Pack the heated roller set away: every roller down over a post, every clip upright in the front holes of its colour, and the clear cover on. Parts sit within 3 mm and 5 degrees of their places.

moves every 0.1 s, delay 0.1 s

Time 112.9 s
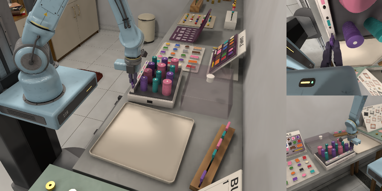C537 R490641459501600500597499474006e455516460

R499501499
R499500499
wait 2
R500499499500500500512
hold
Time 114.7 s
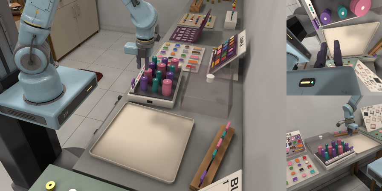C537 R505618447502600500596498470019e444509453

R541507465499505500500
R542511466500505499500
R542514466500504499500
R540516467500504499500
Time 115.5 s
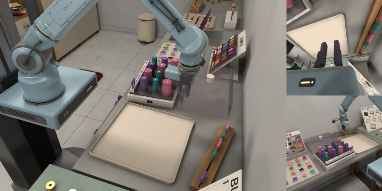C537 R540628417502600498590498457019e473531441

R541517467500504499500
R540518468500505499500
R537516470499504499500
R534514472499504499500
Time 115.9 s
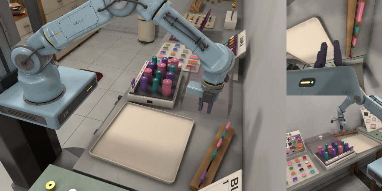C537 R558635402502600499587497451019e486549432

R531516476500503499500
R527519479500503499500
R520518484
R510510492
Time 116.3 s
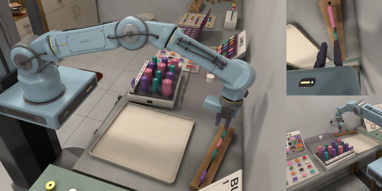C537 R570643392503600498584497446019e494571422

hold
hold
R501505501500501500500
R502512501
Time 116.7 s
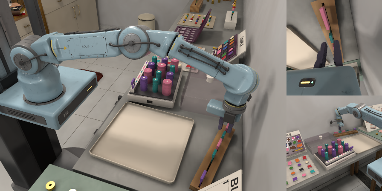C537 R572644391503600498584496446019e495577420

R501515500
R499514500500500500481
R498509501
R498505502
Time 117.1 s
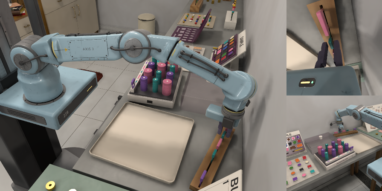C537 R572650391503600498584497446012e496581420

hold
hold
hold
hold
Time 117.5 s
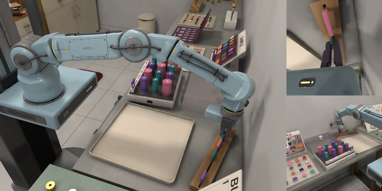C537 R571651391503600498584496446006e496580420

hold
hold
R499483501
R498465502
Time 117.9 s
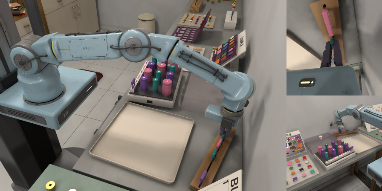C537 R571650391503600498584497446006e496580420

R491454508500499500500
R484455515500498500500
R476463524500497500500
R470475528500497501500
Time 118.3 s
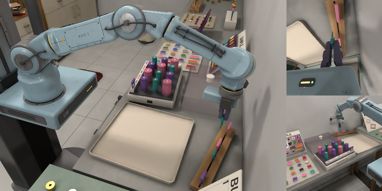C537 R566631396504600498585496448006e492564425

R466484533500496501500
R464489535500496501500
R461491538501496501500
R461493538501496501500
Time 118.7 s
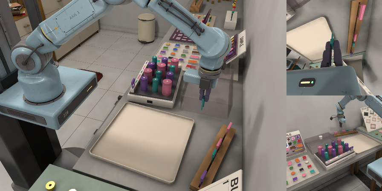C537 R551625411503600498588496453006e482541436

R461493538500495501500e471467519
R461492538500495501500
R461492538500496501500
R461492538500496501500
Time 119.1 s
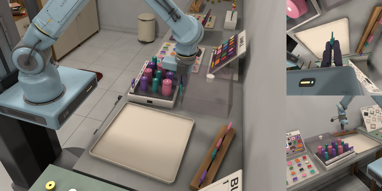C537 R534621428503600499591497459006e469526445

R461493538500496501500
R462493538501496501500
R461493538501496501500
R462493537500496501500
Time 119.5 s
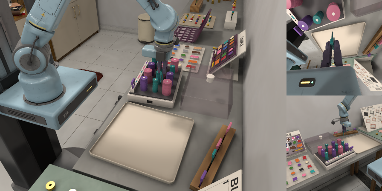C537 R517618445502600499594498465006e455516453

R462496537500496501500
R462500538500495501500
R465511535501496501500
R469523530501497501500
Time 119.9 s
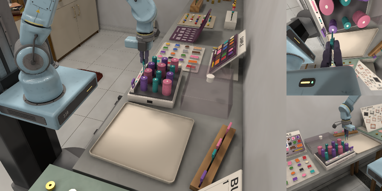C537 R500617461501600499596498472006e442509459

R480533519500497500500
R491539509
R499530502
R501512499
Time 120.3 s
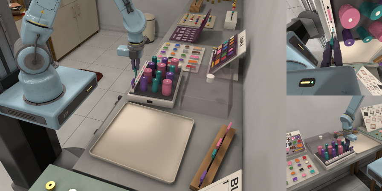C537 R493632469501600500597499475006e446512464

hold
hold
R500506501
R500510501
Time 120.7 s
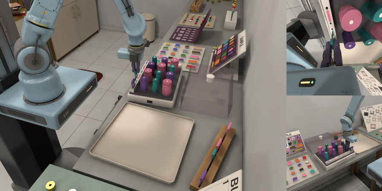C537 R493634468501600500597499475006e448514464

R500510500
R500508500
R500504500
hold
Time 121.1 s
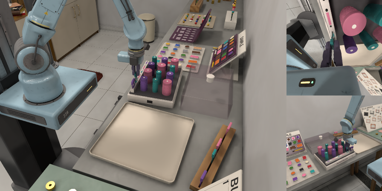C537 R493637469501600500597499475006e451516465

hold
R500506500
R500511500
R500515500
R500515499
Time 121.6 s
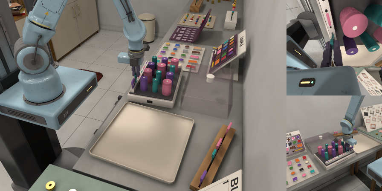C537 R493639469501600500597499475006e453517465

R500512499
R500509499
R500504499
R499500499
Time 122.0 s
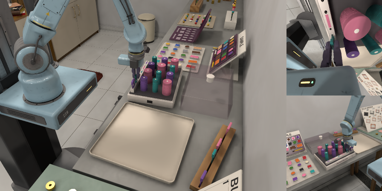C537 R493641469501600500597499475006e454518466

R499499499
hold
hold
R500499499500500501512
hold
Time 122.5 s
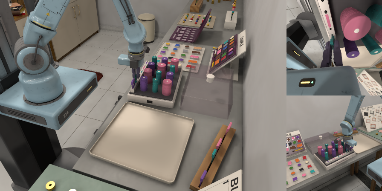C537 R493641469501600500597499475006e454518466

hold
hold
hold
hold
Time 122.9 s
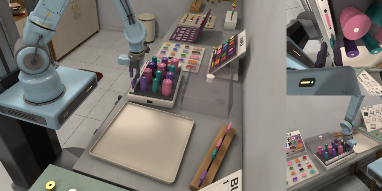C537 R493641468501600500597499475019e454517465

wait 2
R501482500
R504465498
R514463489500502500500
R528472479499504500500
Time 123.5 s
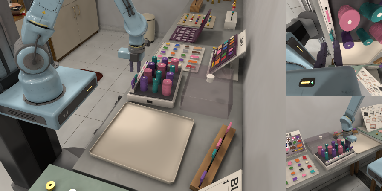C537 R494631468501600500597499474019e448514464

R537486471499504499500
R540499468499504499500
R542506466499505499500
R543507466500505499500e531518484
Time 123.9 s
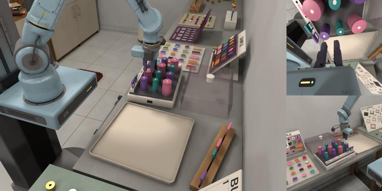C537 R510626455502600499595498468019e452515460

R542507467500504499500e530519483
R543508467499504498500e529522485
R543508467499504498500
R542507466499504499500
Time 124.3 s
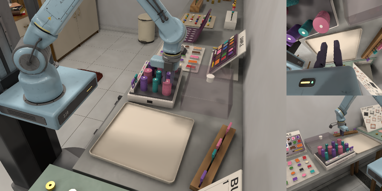C537 R529629440503600498592496462019e465524453

R542507466500505499500
R542508468500504498500
R543508466499504498500
R543508466499504499500
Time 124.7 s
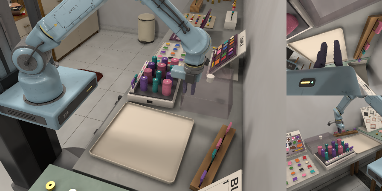C537 R548632425504600497590495456019e477536446

R542507467499504499500
R541507468500504498500
R536508473500504498500
R531507477499503499500
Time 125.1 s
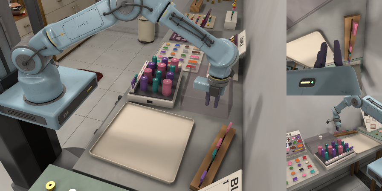C537 R566636411505600496586493450019e489553437

R528507479499503499500
R523515482
R519523485500502499500
R512518492
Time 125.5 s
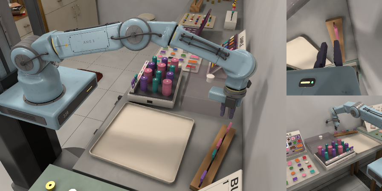C537 R576641402506600495584493447019e496574428

hold
hold
R500499501500500499500
hold
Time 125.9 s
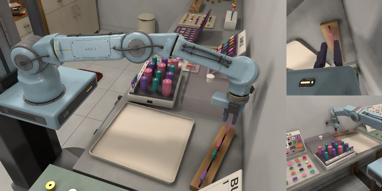C537 R578644401506600495584492446019e497583425

R501502500
R502509498
R502515498
R500515500
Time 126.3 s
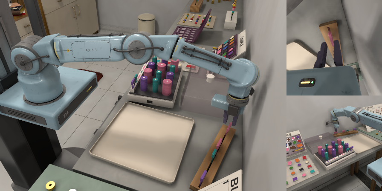C537 R579647400507600495584492446019e497584424

R497512502500501500481
R495507503
R495503503
R497501502
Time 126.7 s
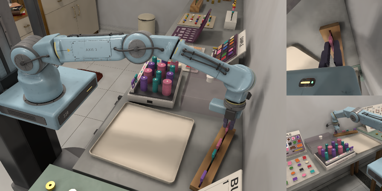C537 R578651401507600495583492445008e497584425

hold
hold
R500500500500500500500
hold
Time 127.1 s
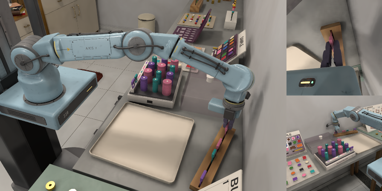C537 R577651401507600495583492445006e497582426

hold
R499482501
R496463502
R491451507500499500500
R487452512500498501500
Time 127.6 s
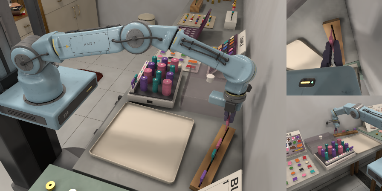C537 R576641402507600495583491446006e496576427

R479460520500497501500
R471471526500497501500
R466480532501496501500
R463487536501496501500
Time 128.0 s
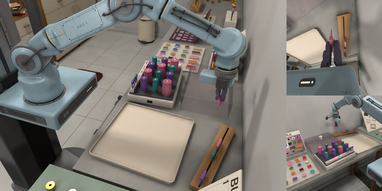C537 R566625412507600496586492450006e489554435

R461493537500496502500
R459496539500496502500
R460498538501496502500
R459498538501496502500
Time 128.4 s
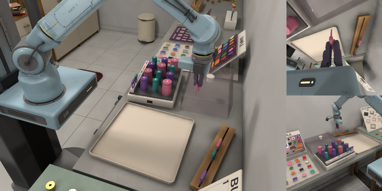C537 R549622428505600497589494455006e477535446

R460497538500496501500
R460497539500495501500
R460497538501495502500
R461498537501496502500e473480511
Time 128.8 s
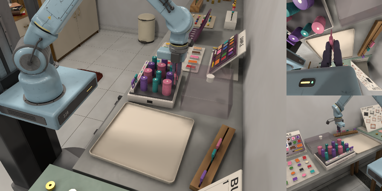C537 R531621446504600497592495462006e464523455

R461498537501496501500
R460498539501496501500
R460498539500496501500
R460500538500495502500
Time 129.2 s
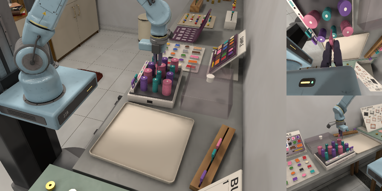C537 R513620462503600499594497467006e452515461

R461507537501495502500
R465516534501496501500
R475527523
R489535510500499500500
